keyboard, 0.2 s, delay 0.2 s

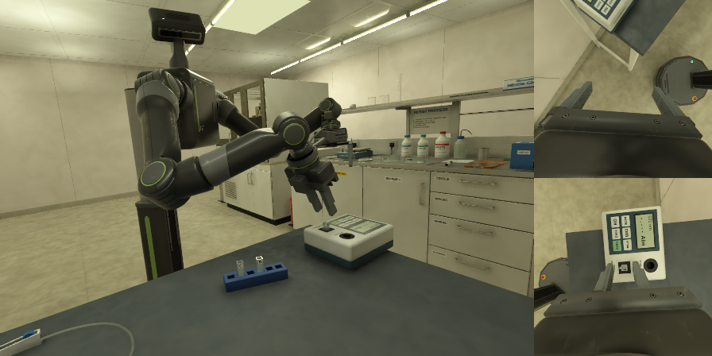R 124 184 612, 36 89 26, 59 0 -81, 34. L 216 122 912, -8 92 -39, -93 8 36, 110. Camera 299, -1 17 99, 100 6 0

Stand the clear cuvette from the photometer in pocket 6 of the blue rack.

R> a1 f9 x9
